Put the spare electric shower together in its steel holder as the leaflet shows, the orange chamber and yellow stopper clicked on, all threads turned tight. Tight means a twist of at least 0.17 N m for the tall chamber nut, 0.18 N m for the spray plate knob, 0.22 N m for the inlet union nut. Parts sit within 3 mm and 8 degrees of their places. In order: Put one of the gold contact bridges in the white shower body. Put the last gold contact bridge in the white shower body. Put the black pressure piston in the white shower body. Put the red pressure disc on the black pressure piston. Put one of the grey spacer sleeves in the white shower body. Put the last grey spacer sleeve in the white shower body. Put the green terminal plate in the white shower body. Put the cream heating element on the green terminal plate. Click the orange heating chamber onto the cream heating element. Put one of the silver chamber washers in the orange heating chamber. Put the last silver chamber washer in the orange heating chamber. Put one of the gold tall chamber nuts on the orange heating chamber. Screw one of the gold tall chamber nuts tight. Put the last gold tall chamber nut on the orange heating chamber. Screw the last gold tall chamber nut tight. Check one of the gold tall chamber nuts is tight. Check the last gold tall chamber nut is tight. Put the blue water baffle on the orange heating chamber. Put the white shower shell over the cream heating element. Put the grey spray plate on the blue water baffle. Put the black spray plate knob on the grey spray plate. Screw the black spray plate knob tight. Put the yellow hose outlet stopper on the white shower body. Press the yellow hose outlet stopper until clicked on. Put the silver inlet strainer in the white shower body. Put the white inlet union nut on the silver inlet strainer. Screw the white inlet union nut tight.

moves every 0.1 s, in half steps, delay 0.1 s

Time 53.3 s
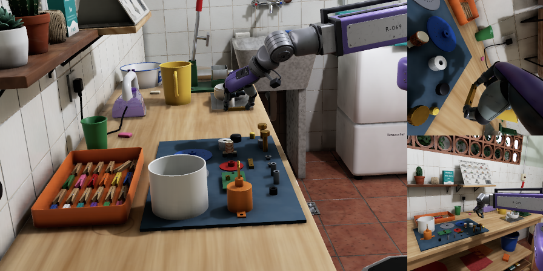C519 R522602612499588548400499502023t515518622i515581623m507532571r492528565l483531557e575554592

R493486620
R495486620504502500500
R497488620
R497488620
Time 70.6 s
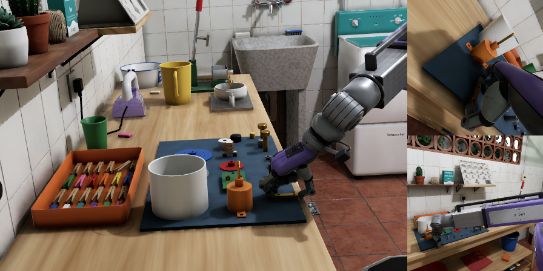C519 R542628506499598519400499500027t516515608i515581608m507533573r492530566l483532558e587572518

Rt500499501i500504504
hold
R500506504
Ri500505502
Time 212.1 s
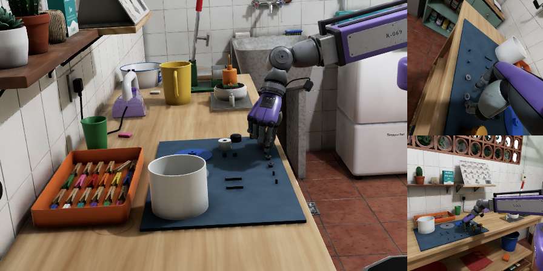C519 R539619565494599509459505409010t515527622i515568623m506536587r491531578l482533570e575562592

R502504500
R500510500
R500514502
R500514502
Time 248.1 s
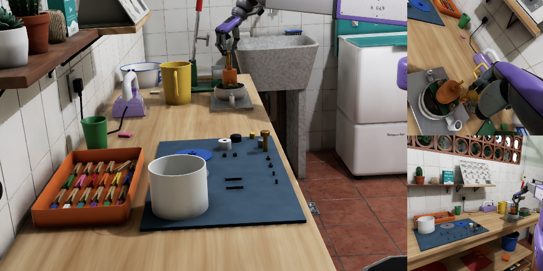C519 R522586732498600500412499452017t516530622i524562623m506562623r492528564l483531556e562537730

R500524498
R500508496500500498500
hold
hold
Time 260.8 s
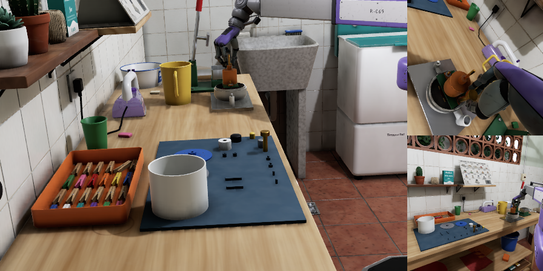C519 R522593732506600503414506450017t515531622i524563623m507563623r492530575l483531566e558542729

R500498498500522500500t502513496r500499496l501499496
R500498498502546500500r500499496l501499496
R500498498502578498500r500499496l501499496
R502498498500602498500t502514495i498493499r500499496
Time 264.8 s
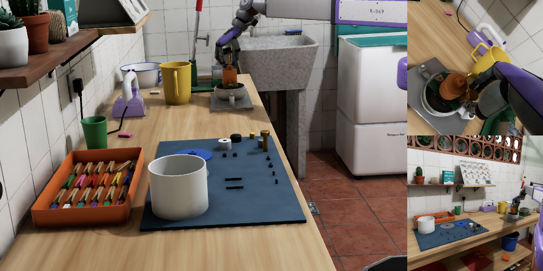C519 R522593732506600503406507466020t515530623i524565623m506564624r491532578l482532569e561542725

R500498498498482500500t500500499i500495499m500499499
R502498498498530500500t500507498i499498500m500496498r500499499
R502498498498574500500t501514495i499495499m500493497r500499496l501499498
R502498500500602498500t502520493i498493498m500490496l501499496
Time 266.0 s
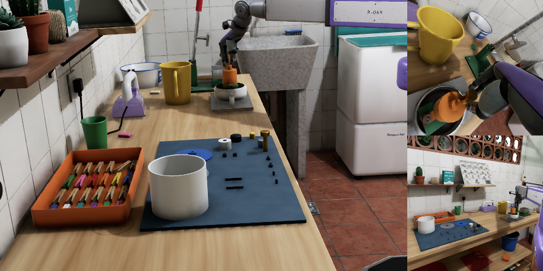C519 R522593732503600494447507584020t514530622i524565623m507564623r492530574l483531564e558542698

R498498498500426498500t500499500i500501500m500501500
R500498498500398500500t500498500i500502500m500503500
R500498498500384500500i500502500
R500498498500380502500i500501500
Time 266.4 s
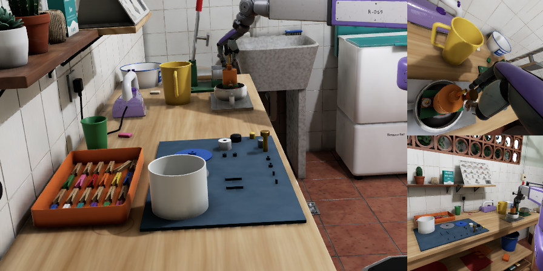C519 R522593732507600497413508548023t514528622i524567623m507566623r492531575l483531565e562542705

R500498498498382502500r500500501l500500502
R500496498498384502500t501500500i500499500r500500502
R500496498498404502500r500500502l500501503
R500496498498426502500
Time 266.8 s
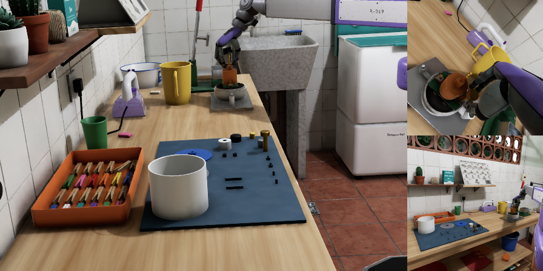C519 R522593732507600503404507472024t514528622i524567623m507567623r492531576l483531567e562542721

R502498498498460500500r500501501l500501503
Rm500499500
Rl499501502
hold
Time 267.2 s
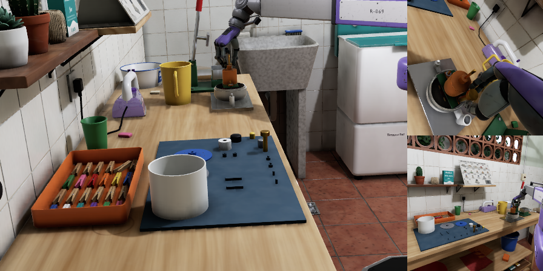C519 R522593732506600504414507450023t515528622i524566623m507566623r492532578l482533570e558542729

Rt500501500l500500501
Rt500504500i500496500m500495500
R498498498t500506500i500495500m500494500
Ri500494499m500498499
Rt500504499i499498500m499497499
Rt501512496i499496499m499494497r500499497l501500498
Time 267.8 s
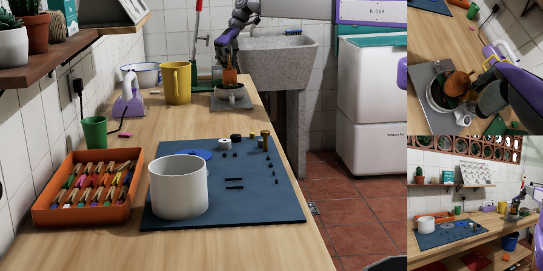C519 R522593732506600504414507450019t515530623i524564623m506564623r492532578l482532570e558542729

Rt502515494i499494499m499492497r500499496l501499496
R500498498500510500500r500499496l502499496
R500498498500532500500t501514495i499493498m500492497r500499496l502499496
R500498498500562500500m500493498r500499496l502500496
R500498498500592500500r500499496l501499496
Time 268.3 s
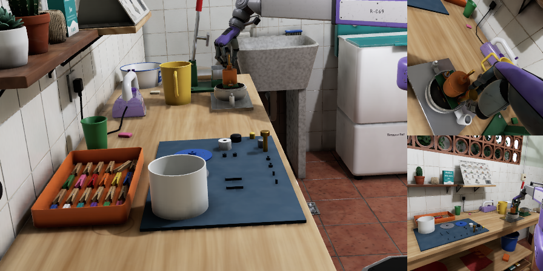C519 R522593732506600502408507462017t515531622i524563623m506562623r492530574l483531565e561542725

R500498500500610500500t502515495r500499496l501499496
R502498500502616500500t502517494i498493499m500492497r500499496l500499496
R502498498502618500500t503519493i498492498m500491496r500499496
R502498498502618500500t503520493i498491498r500499496l500501498
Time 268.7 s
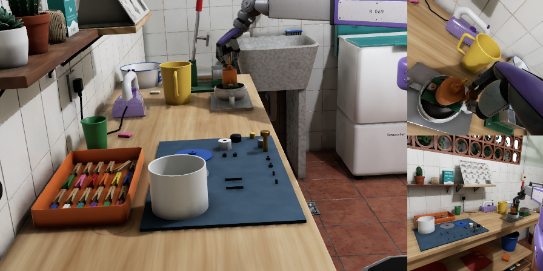C519 R522593732507600497406507534016t514531622i524563623m506562623r492529569l484530560e564542708

R502498500502606500500t501510497i499495499m500495498r500500499l500501500
R502498500504586498500t500499500i501500500m499500500r500501502l500500502
R500498500502544498500i500501500m500501500l500500501
R500498498502494498500t500499500
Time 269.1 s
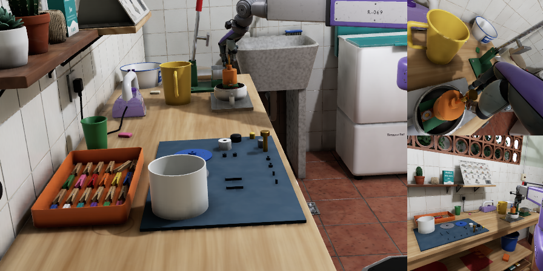C519 R522593732503600494446507584019t514530622i525563623m506563623r492529569l483530559e558542698

R500498498500444498500i499501500m500501500l501500501
R500498498500408500500t501499500i500501500m500501500
R500498498500390500500i500502500m500502500
R500498498500384502500
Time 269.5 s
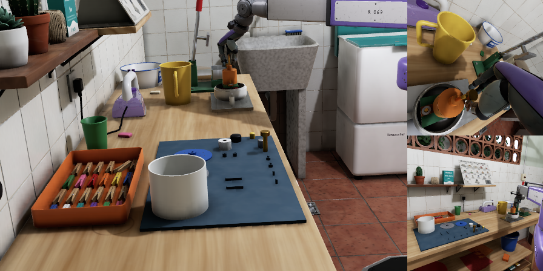C519 R522593732506600496418508556021t514528622i524565623m506565623r492530570l484530560e563542707

R500498498500380502500r500500501l500500502
R500498498498380502500m500501500r499501503l499500503
R500496498498394502500t500505500i499496500m500495500r499502508l498502510
R500496498498414500500t500506500i499495500m500494500
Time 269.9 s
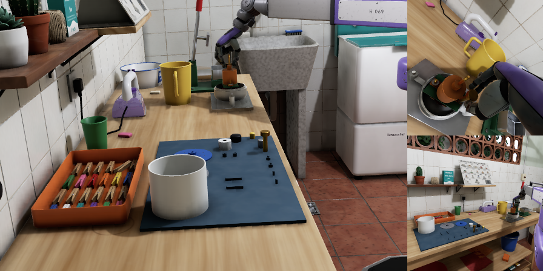C519 R522593732507600502402507481023t515528622i524566623m506566623r492530572l483530562e561542723

R502498498498454500500t500501500i499495500m500494500
R502498498498504500500t500504499i500499500m500498499
R502498498498554500500t501511496i499496499m500496497r500499498l501500500
R502498500500592500500t502518494i499493499m500493497r500499496l501499497
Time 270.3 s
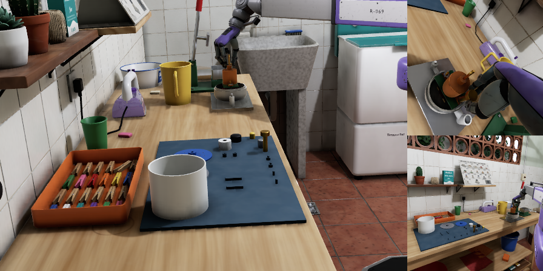C519 R522593732506600503408507462019t515529623i524563623m506563624r491532578l482532570e561542725

R502498500500612500500t503521493i498490498m500490496l502499496
R502498500500618500500t503519493r500499496l502499496
R502498498502618500500m499490496r500499496l502500496
R502498498502618500500t503519493r500499496l501499496
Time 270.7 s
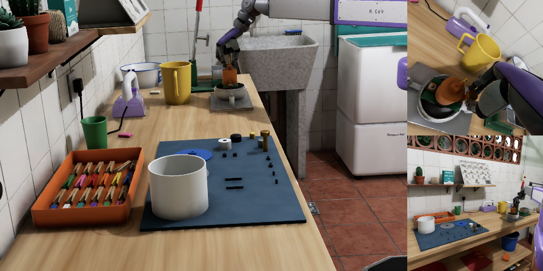C519 R522593732507600496406508534016t514531622i524563623m507562623r492530574l483531565e564542709

R502498498502606500500t501510497i499495499m500495498r500500499l500500499
R502498500502586500500t500499500i501500500m501500500r500501502l499500502
Ri500501500m501501500
R500498498502494498500m500501500
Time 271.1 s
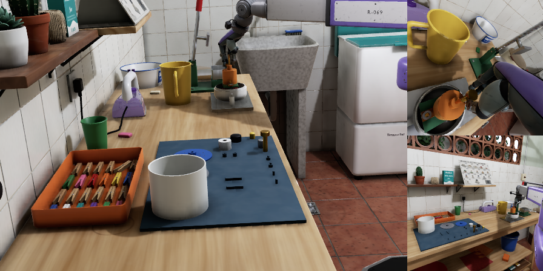C519 R522593732503600493446507584019t514529622i524563623m507563623r492531574l483530564e558542698

R500498498502446498500t501500500i499501500m500501500l501500501
R500498498500410500500t500499500i500501500m500502500
R500498498500390500500t500497500i500503500m500503500
R500498498500380502500i500503500
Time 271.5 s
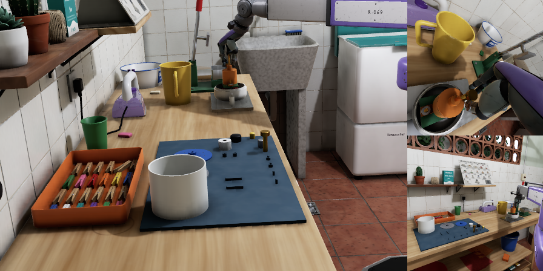C519 R522594732506600496418508557022t514529622i524566623m507565623r492531575l483530565e563542707

R500498496500380502500t500499500i500502500
R500498498498380502500t501501500r500500501l500501502
R500496498498394502500t501506499i500493499m500495499r500500503l499502505
R500496498498416502500t501507499m500494499l499502505
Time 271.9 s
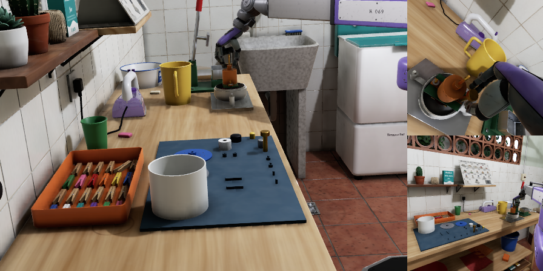C519 R522594732508600502401508490026t514527622i524568623m507567623r492531575l483530566e563542719

Rm500494500
R500498498498506500500t500503499i500499500m500499500
R500498498498554498500t500510497i499496499m500497498r500500497l500500499
R502498498498590498500t501514495i499494499m499495497r500499496l501499496
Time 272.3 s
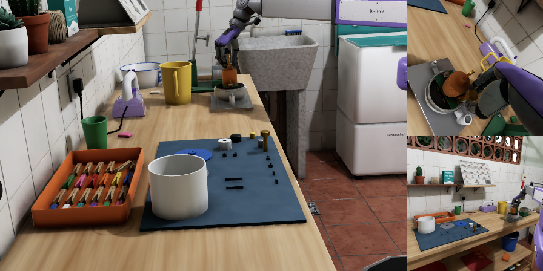C519 R522593732506600503409507458019t515530622i524564623m507563624r492531578l482532570e560542727

R502498500500610500500t502514495m499493497r500499496l502499496
R502498500502618500500t503515495i498493498m499492497r500499496l502500496
R502498500502618500500t503516495i498491498r500499496l502500496
R502498500502618500500t503517494m500492497r500499496l501499496
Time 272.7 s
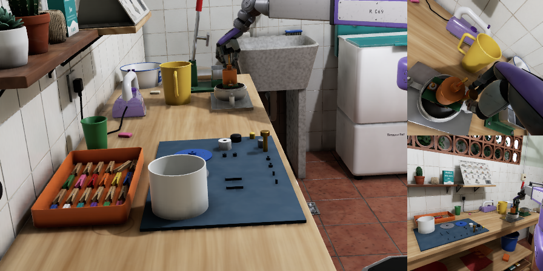C519 R522594732507600496406508534017t514532622i524563623m506563622r492530574l483531565e564542709

R502498500504608500500t501508497i499495499m500496498r500500499l500500499
R500498500504586500500t499500500i500499500m500501500r500501502l499500502
Rt499499500i500501500
R500498500502494498500m500501500
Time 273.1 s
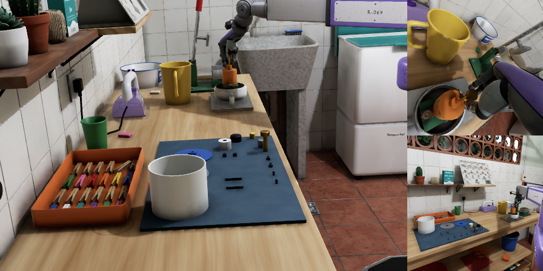C519 R522594732503600494446507584019t514530622i524564623m506564622r492530573l483531564e558542698

R500498498500446498500t501500499i500501500m500501500l500500501
R500498498500410500500i500501500m500502500
R500498498500390500500m500501500
R500498498500382502500
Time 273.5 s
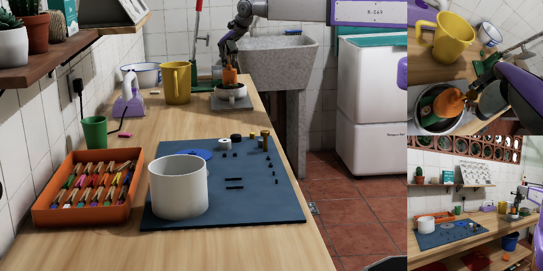C519 R522594732506600496418508557021t514529621i524566623m506565622r492531574l483531565e563542706

R500498498500380502500
R500496498498380502500
R500496498498392502500
R500496498498414502500
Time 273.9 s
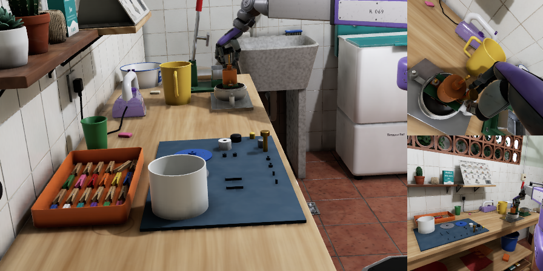C519 R522594732508600502401508491021t515529621i524566623m506565622r492531574l483531565e563542719

R500498498498444502500
R500498498498472500500
hold
hold
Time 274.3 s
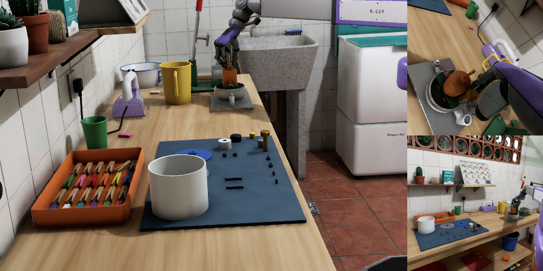C519 R522594732506600504414507450021t515529621i524566623m506565622r492531574l483531565e558542729

Rt500500501i499496499m501499500r499501504l499502506
Rt500503501i499492499m501496501
R500496496t500504501i500498500
Rt501501500m499500500
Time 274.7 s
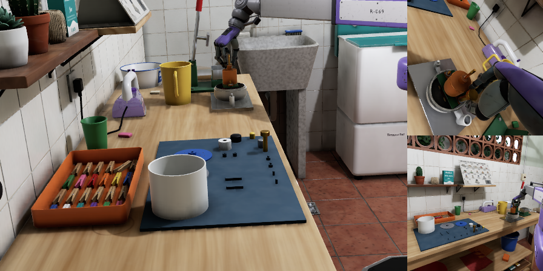C519 R522594732506600503414507450019t515529622i524563623m506564623r491531578l482532570e558542729

R500498498t501508497i499497499m500498498r500499498l501500500
Rt502513495i499494499m500494497r500499496l501499496
R500498498500502500500t502513495i499493498l502499496
R500498498500522500500t502513496r500499496l502499496
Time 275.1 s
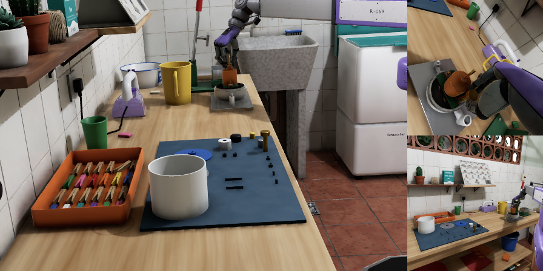C519 R522594732506600503414507450017t515531622i524563623m506563622r491531576l482532567e558542729

R500498498500546500500r500499496l502500496
R502498498500578500500r500499496l501499496
R502498498502602500500t502514496i498493499m499494498r500499496l501499496
R502498498502614500500t502516495i498492499r500499496l500499496
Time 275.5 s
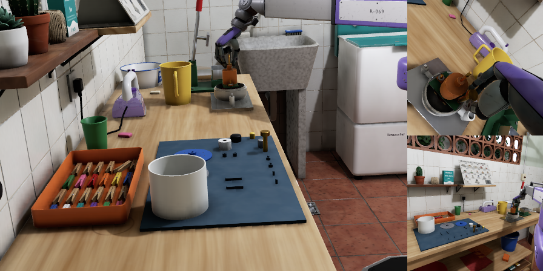C519 R522594732507600500400507494017t514531622i524563623m506563623r491530572l484531562e563542719

R502498500502618500500t503517494i498490498m500492497r500499496
R502498500502618500500t503517494r500499496l500500498
R502498500502616500500t502513495i499493498m500494497
R502498498504596500500t501505499i499498500m499498500r500500501
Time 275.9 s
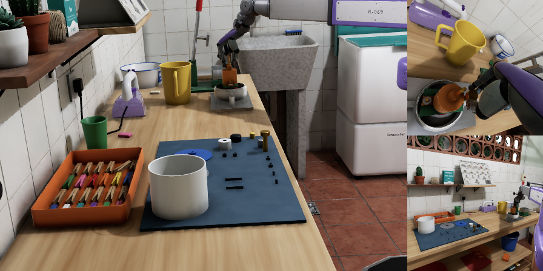C519 R522594732505600494426508567016t514531622i524562623m507563622r492528568l483530558e561542703

R502498498504568498500t499500500i500501500m499501500l500500501
R502498498502518498500t500499500
R500498500500470498500i500501500m500501500
R500498498500424500500t501499500i500501500m500501500
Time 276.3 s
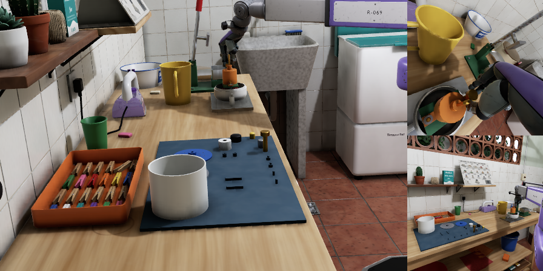C519 R522594732504600494444507583020t513529622i524564623m506564623r492529569l483530559e558542698

R500498498500398500500t500498500i499502500m500502500
R500498498500386500500m500502500
R500498498500382502500t500499500i500501500
R500498498498380502500i500502500r500501502l500500502
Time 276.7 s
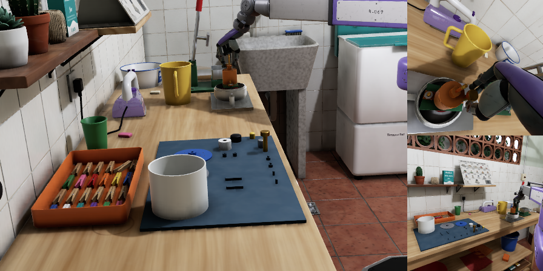C519 R522594732508600499402508520024t514528622i523566623m506566623r492529569l483530559e564542713

R500496498498384502500t501503500i500495499m501498500r500503509l499502512
R500496500498402502500t501506500i500493499m501495500
R500496498498430502500
R502498498498480500500t501500500i500501500m500495500
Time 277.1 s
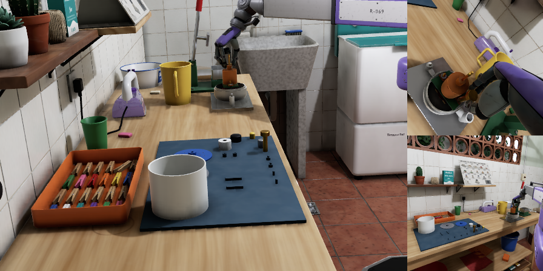C519 R522593732506600504410507457019t515529623i524563623m507563623r492531578l482532570e559542727

R502498498498530500500t500506498i499498500m500498499r500500499
R502500500500574500500t501514496i499495499m499495498r500499496l501500497
R502500500500602500500t502520493i499490498m499492496l501499496
R502498500500616500500t503519493m499491496r500499496l502499496
